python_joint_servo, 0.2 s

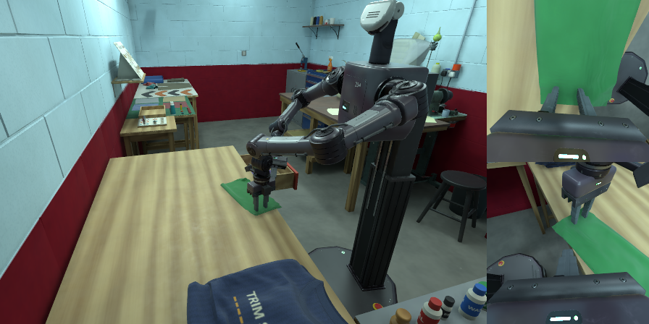R joints 35 60 -71 110 -29 -2 35, 417 -73 858, 24 71 -67, 97 -21 12, 0. L joints 68 17 -92 71 -75 -17 76, 496 59 814, 0 0 -100, -91 -41 0, 36. Torso joints 781. Base. Camera 686 994 1463, -11 -90 -42, -99 12 0
right.servo_j([0.613, 1.045, -1.248, 1.929, -0.501, -0.043, 0.610])
right.gripper.move(0.000)
left.servo_j([1.195, 0.289, -1.607, 1.233, -1.309, -0.292, 1.333])
left.gripper.move(0.036)
torso.move(0.781)
base.move(0.000, 0.000, 0.000)

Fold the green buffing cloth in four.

right.servo_j([0.614, 1.045, -1.247, 1.930, -0.502, -0.043, 0.612])
left.servo_j([1.205, 0.300, -1.641, 1.287, -1.298, -0.285, 1.424])
torso.move(0.780)
